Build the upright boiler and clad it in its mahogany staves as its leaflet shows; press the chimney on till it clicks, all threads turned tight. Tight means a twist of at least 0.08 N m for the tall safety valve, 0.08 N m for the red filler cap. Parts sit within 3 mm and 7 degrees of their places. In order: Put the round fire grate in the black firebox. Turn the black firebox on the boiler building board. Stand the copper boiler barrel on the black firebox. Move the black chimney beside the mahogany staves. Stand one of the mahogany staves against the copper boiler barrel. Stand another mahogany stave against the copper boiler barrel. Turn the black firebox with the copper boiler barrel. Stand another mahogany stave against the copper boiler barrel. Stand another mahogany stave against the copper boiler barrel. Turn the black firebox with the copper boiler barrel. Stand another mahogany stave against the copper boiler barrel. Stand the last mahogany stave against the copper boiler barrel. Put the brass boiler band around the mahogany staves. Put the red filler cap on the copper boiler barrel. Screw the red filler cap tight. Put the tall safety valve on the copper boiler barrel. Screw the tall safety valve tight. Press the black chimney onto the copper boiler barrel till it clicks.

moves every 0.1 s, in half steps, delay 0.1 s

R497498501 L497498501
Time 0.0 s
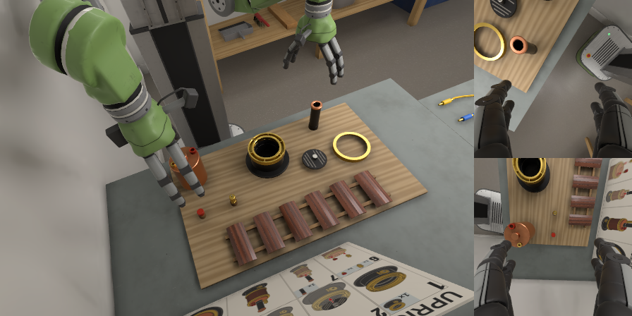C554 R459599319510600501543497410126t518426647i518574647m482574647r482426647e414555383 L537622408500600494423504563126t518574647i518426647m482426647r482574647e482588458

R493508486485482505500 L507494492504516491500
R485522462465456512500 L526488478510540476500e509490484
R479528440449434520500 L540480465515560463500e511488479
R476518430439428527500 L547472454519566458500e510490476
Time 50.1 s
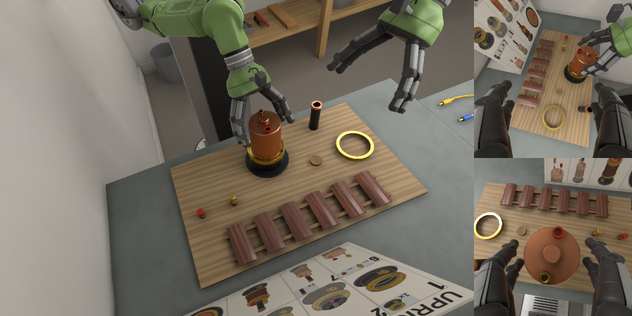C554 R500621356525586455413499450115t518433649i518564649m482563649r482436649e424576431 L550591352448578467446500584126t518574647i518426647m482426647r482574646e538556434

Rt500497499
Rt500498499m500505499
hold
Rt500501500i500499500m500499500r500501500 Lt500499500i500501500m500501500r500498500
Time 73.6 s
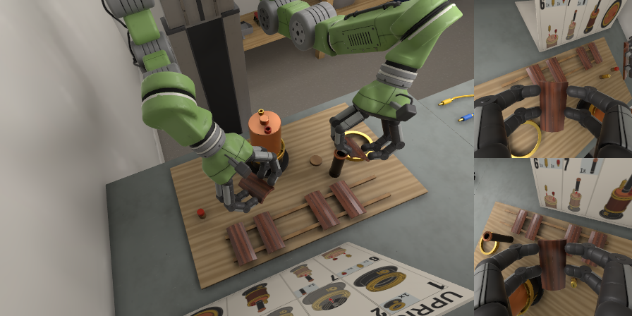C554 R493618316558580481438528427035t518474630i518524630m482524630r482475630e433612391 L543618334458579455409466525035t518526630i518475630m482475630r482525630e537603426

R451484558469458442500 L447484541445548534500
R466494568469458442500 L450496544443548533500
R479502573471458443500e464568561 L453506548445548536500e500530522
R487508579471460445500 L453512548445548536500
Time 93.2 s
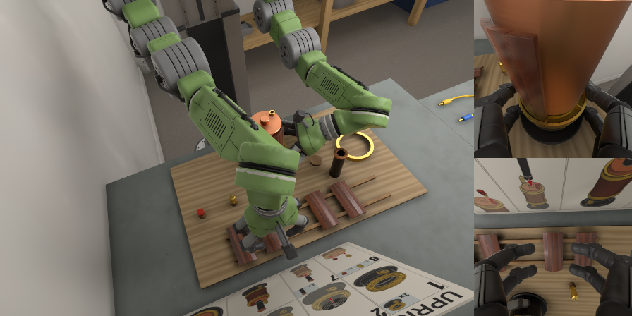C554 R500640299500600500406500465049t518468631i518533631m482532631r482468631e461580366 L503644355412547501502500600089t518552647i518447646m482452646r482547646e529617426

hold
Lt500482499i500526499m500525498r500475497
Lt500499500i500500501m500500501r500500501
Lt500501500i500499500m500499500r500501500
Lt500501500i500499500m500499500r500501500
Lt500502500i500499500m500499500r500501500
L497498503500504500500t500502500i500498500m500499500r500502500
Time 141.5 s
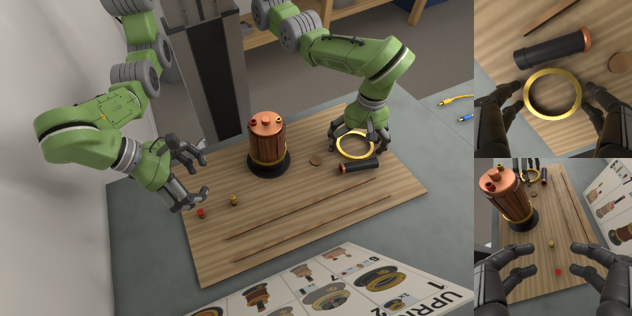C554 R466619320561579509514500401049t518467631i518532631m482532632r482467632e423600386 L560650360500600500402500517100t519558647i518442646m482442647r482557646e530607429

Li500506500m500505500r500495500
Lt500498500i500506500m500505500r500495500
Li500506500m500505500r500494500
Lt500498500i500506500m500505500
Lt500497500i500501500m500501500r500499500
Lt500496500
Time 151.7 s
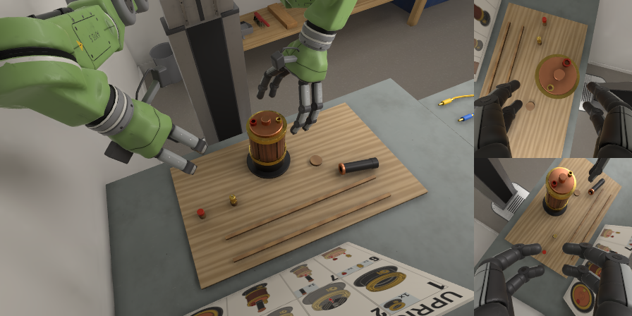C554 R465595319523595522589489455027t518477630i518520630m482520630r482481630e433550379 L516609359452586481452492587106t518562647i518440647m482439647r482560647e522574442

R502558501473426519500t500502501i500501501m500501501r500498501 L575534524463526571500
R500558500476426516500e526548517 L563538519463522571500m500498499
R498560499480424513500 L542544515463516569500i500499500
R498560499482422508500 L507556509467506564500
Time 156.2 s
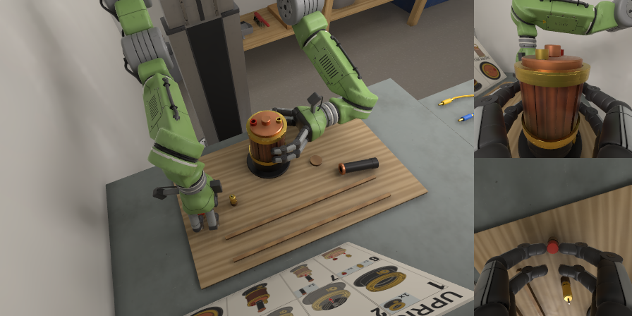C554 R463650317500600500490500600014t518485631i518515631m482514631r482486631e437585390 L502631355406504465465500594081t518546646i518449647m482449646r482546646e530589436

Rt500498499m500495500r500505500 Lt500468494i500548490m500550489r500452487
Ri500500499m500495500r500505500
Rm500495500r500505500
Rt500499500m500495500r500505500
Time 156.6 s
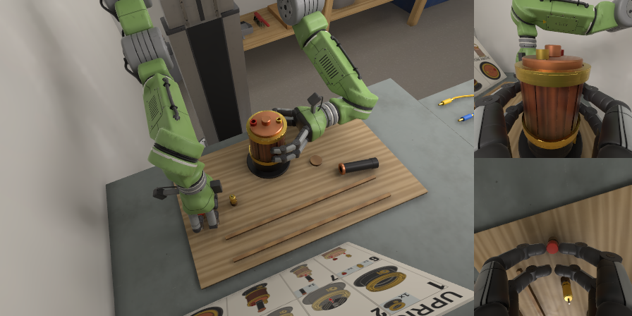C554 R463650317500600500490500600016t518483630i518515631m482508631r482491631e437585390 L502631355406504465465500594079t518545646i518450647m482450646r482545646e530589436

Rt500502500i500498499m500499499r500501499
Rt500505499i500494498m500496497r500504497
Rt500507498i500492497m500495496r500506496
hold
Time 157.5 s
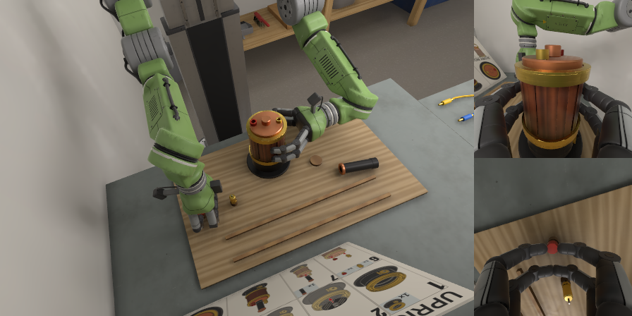C554 R463650317500600500490500600012t518486631i518514631m482506630r482494630e437585390 L502631355406504465465500594079t518545646i518450647m482450646r482545646e530589436

R499484502
R499474502
R501456503
R499434502
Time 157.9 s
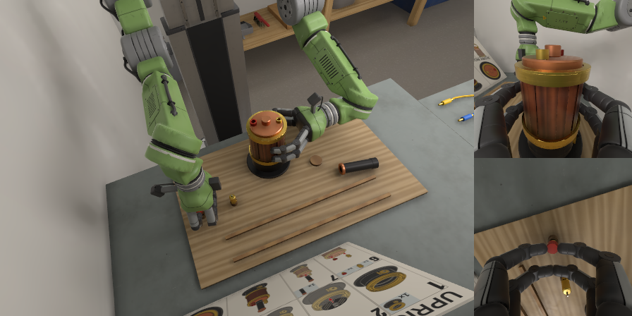C554 R463646317500600500490500600012t518485631i518514631m482506630r482494630e436584390 L502631355406504465465500594079t518545646i518450647m482450646r482545646e530589436

R499410502
R499392502
R502378505502498501500
R504376510502494501500
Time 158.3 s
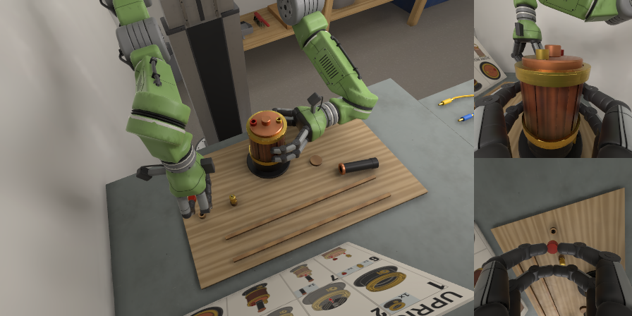C554 R463627317500600499490501600012t518485631i518514631m482506630r482494630e437579389 L502631355406504465465500594079t518545646i518450647m482450646r482545646e530589436

R517392526502478501500
R533416546502460501500e512448518 Le501502496
R552446573502436501500e514456540 Le501504498
R568468594502418501500
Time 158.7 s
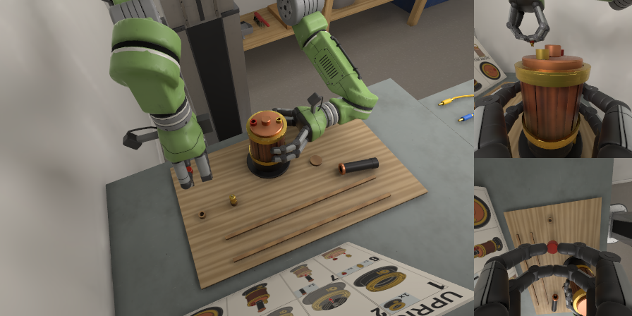C554 R468607323500600499471501596012t518485631i518514631m482506630r482494630e438569391 L502631355406504465465500594079t518545646i518450647m482450646r482545646e530589436

R578486607502408501500
R581492610502404501500
R578494607502406501500
R574496601503412499500
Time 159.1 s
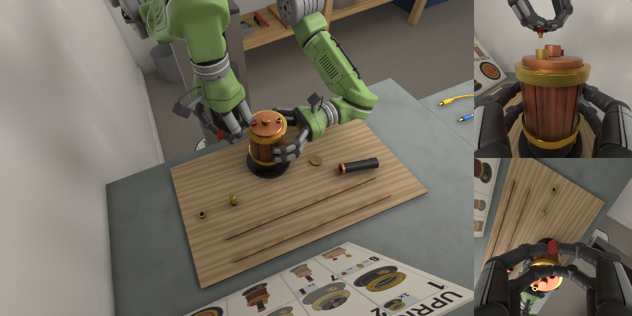C554 R485604346500600498415501552012t518485631i518514631m482506630r482494630e442568406 L502631355406504465465500594079t518545646i518450647m482450646r482545646e530590436

R559504582504428500500
R542514560504446501500
R524520536502468501500
R510522519501486498500
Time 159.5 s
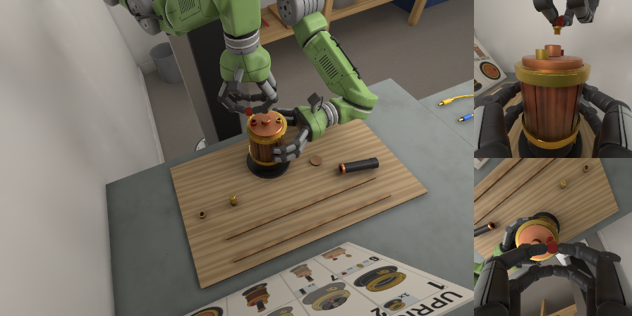C554 R495606359500600500401500516012t518485631i518514631m482506630r482494630e444569410 L502631355406504465465500594079t518545646i518450647m482450646r482545646e530590436

R501518507
R499512504
R499504502
hold
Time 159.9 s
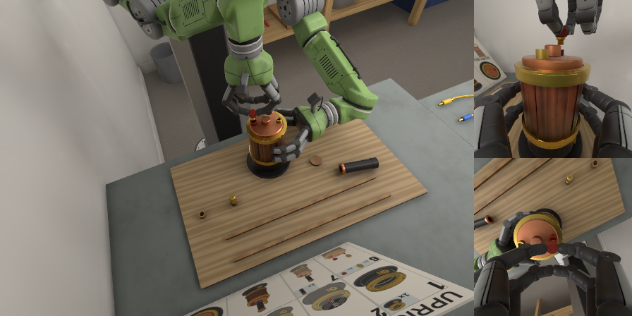C554 R495609360500600500401500514012t518485631i518514631m482506630r482494630e444573411 L502631355406504465465500594079t518545646i518450647m482450646r482545646e530590436

hold
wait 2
R497502501
R497504501
R498506499
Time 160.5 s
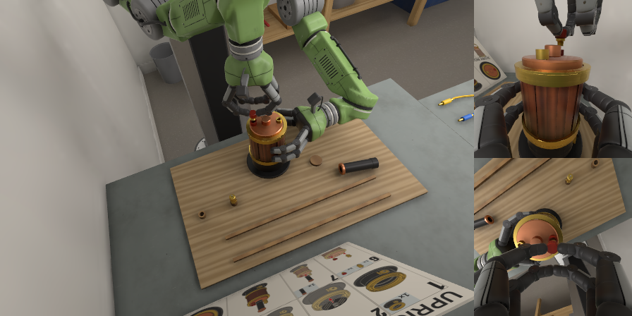C554 R495610360500600500401500514012t518485631i518514631m482506630r482494630e444573411 L502631355406504465465500594079t518545646i518450647m482450646r482545646e530590436

R498506499
R497506501
R497506503
hold
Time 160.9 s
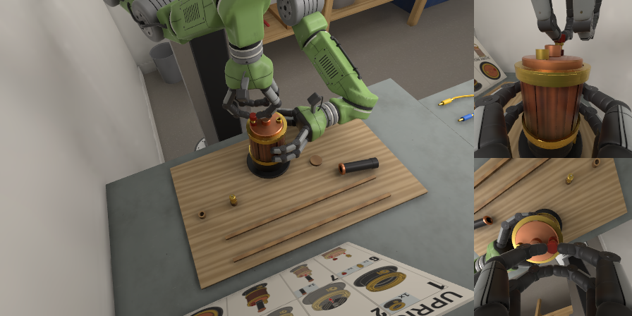C554 R495611359501600500401501514012t518485631i518514631m482506630r482494630e444574411 L502631355406504465465500594079t518545646i518450647m482450646r482545646e530590436

R499504502500498500500
hold
hold
hold
R502500501500524500500
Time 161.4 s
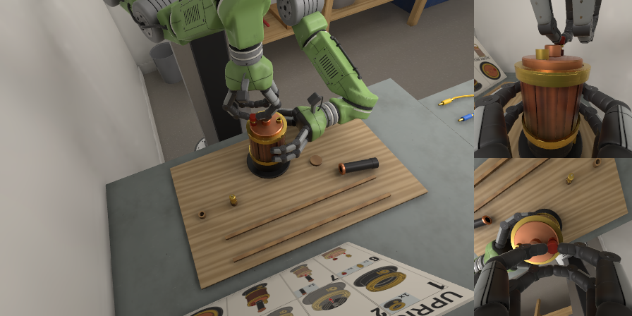C554 R495612359501600500401501513012t518486630i518514631m482506630r482494630e444575411 L502631355406504465465500594079t518545646i518450647m482450646r482545646e530590436

R506500500500552500500
R510500496500584500500e506474496 Le501502498
R514500493500608500500
R513500490500620500500
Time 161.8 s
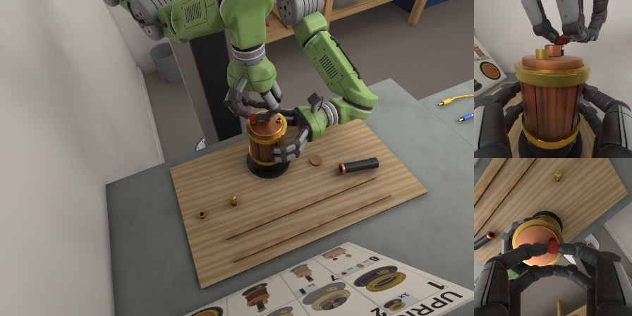C554 R497612359500600500410500545012t518486630i518514631m482506630r482494630e444572411 L502631355406504465465500594079t518545646i518450647m482450646r482545646e530590436

R510500487500622500500
R506500485500622500500
R502500484498622499500
R498500484498622499500e504488491
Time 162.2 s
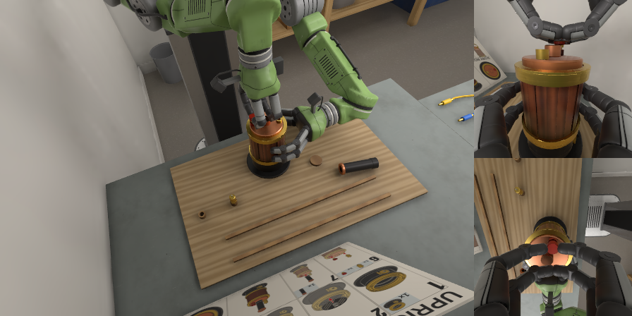C554 R499612356500600500475500597012t518486630i518514631m482506630r482494630e446566409 L502631355406504465465500594079t518545646i518450647m482450646r482545646e530590437

R493498484499622497500
R489500485501622498500
R486500486500624500500e499490491
R484500491500622500500e499500493
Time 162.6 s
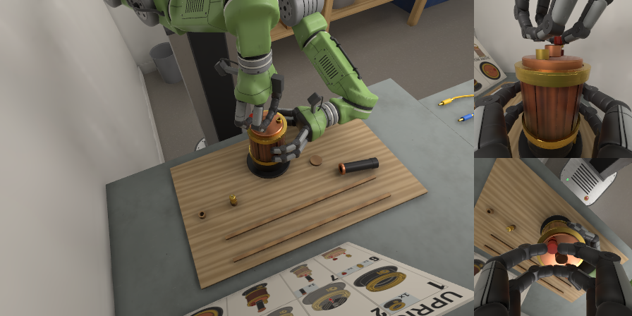C554 R498612352500600500567500575012t518486630i518514631m482506630r482494630e446562407 L502631355406504465465500594079t518545646i518450647m482450646r482545646e530590437

R481498494500622500500e494506498
R479500498500622500500e492506499 Le502494494
R480500501500624500500e490508503
R481498505498624499500e490510504
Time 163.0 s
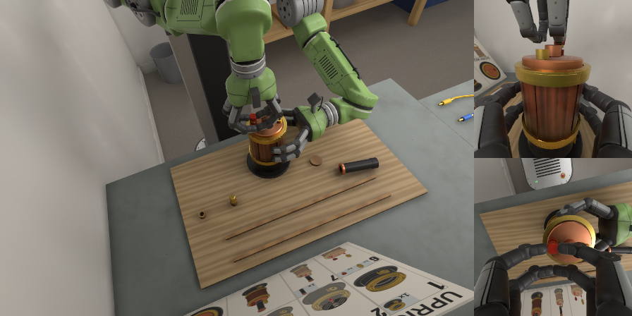C554 R495612350499600500600501508012t518486630i518514631m482506630r482494630e445563407 L502631355406504465465500594079t518545646i518450647m482450646r482545646e530590437

R481500510500622500500e491512507
R484500513500622500500e491510507
R487498516500622500500e492510510 Le502494494
R490498520500622500500e492510510
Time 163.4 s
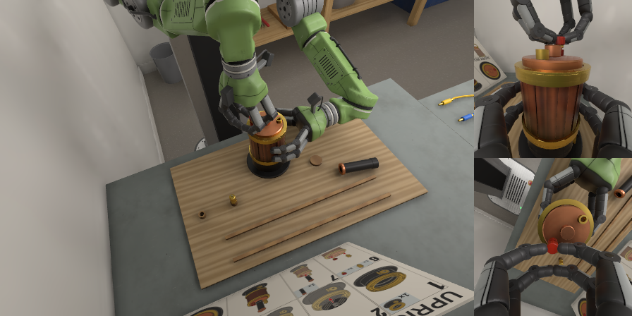C554 R491612351500600500570500429012t518486630i518514631m482506630r482494630e442565409 L502631355406504465465500594079t518545646i518450647m482450646r482545646e530591437

R494500521500622500500e494508510
R498500521500622500500e496506509
R503500520500622500500e499504508
R507498520500622500500e500504506
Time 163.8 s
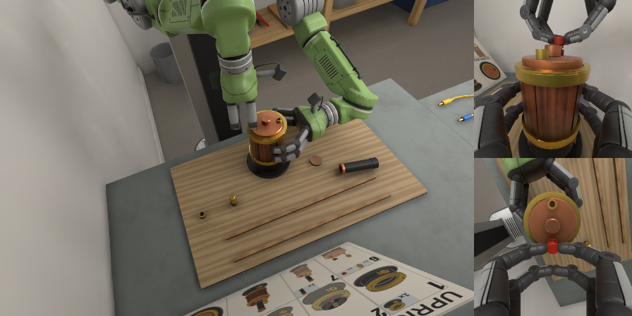C554 R490612355500600500491500400012t518486630i518514631m482506630r482494630e440566412 L502631355406504465465500594079t518545646i518450647m482450646r482545646e530590436

R510498519500620500500e503502503
R509500515500598500500e504500501
R507500509500572500500e504496500
R504498506500540500500e503496499
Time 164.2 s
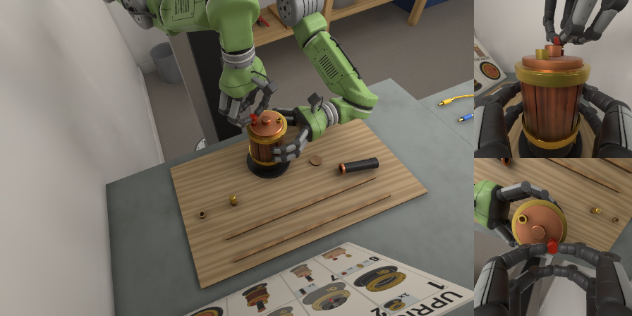C554 R492612358500600500418500442012t518486630i518514631m482506630r482494630e440567413 L502631355406504465465500594079t518545646i518450647m482450646r482545646e530590437

hold
hold
hold
R499500502500500500500t500502499i500496498m500497499r500503499
Rt500501500i500499500m500499500r500501500
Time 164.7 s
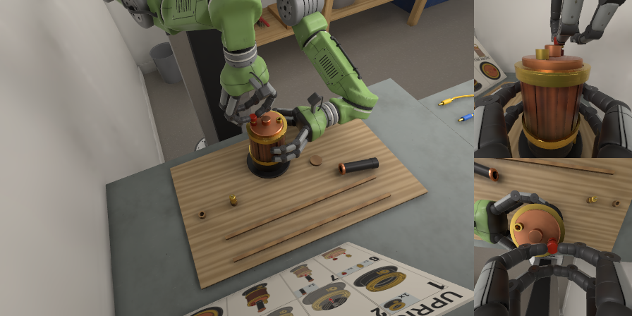C554 R493612359500600500412500452013t518486630i518514631m482506630r482494630e440566413 L502631355406504465465500594079t518545646i518450647m482450646r482545646e530590436

Rt500499500i500501500m500501500r500499500
Rt500498500i500501500m500502500r500498500
Rt500497499i500502499m500502499r500498499
Rt500497500i500503500m500503500r500497500
Rt500496500i500506500m500510500r500491500
Rt500499500i500504500r500491500
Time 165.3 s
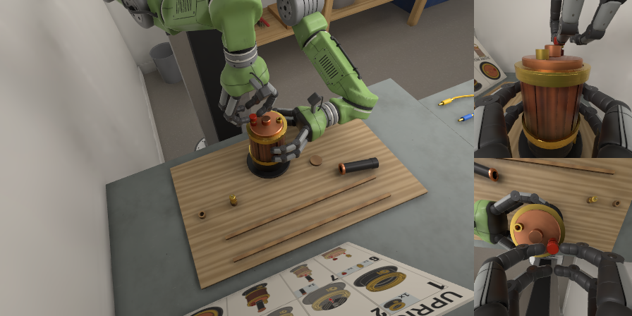C554 R493612359500600500412500452019t518482630i518517631m482509630r482491630e440566413 L502631355406504465465500594079t518545646i518450647m482450646r482545646e530590436

Ri500501499r500493500
Rt500501500i500498499
R496496500500488500500i500498500
R494496498500468500500
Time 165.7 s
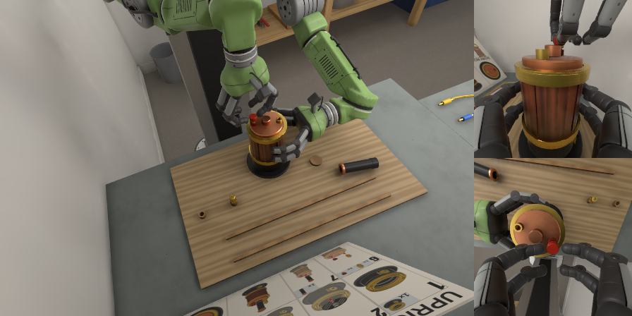C554 R492612359500600500414500450021t518482630i518519630m482518630r482482630e440566413 L502631355406504465465500594079t518545646i518450647m482450646r482545646e530590436

R491496494500438500500
R490496492500408500500
R488498487498386499500
R491498485498378499500
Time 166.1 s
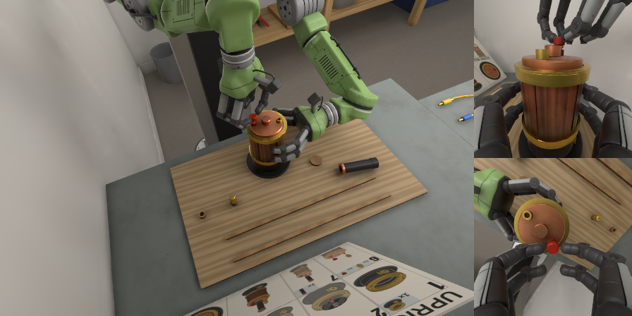C554 R491611357500600500457500410021t518482630i518519631m482518630r482482630e441569412 L502631355406504465465500594079t518545646i518450647m482450646r482545646e530590436

R495500485500378500500e506506485
R500498485500378500500e509496484
R502498484500378500500e510494485
R506498485500376500500e513498484
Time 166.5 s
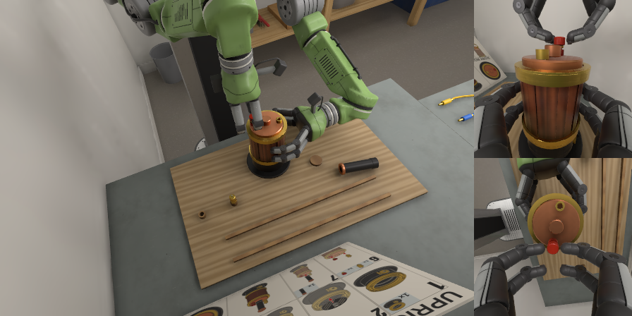C554 R491611353500600500531500405021t518482630i518519631m482518630r482482630e442569410 L502631355406504465465500594079t518545646i518450647m482450646r482545646e530590436

R510500487500376500500e512500486
R513498490498376499500e513500488
R515498495498378499500e513502488 Le501500498
R517498500500378500500e515504489 Le501496496
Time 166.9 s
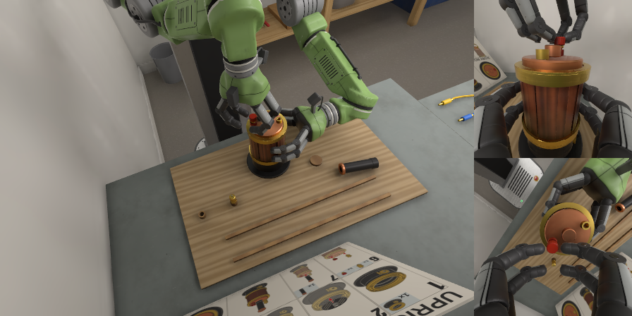C554 R493611351500600500593500463021t518482630i518519631m482518630r482482630e444569407 L502631355406504465465500594079t518545646i518450647m482450646r482545646e530590437

R518498503500376500500e514500493
R517498505500376500500e510496497
R513500510500378500500e509500499
R512500513500378500500e506506500 Le501500498
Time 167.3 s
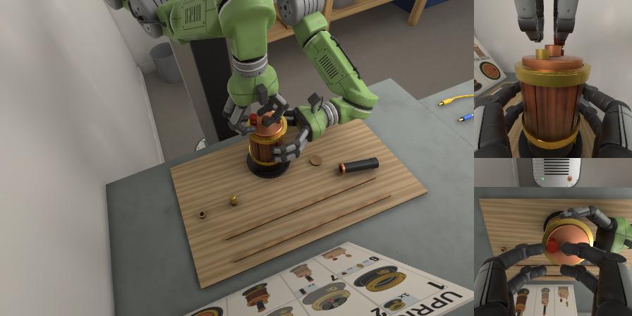C554 R497611351500600500588500548021t518482630i518519631m482518630r482482630e446569406 L502631355406504465465500594079t518545646i518450647m482450646r482545646e530590436

R510498517500378500500e504504506
R508498518500378500500e501498509
R503498519500378500500e497498512
R499500519500376500500e494504510
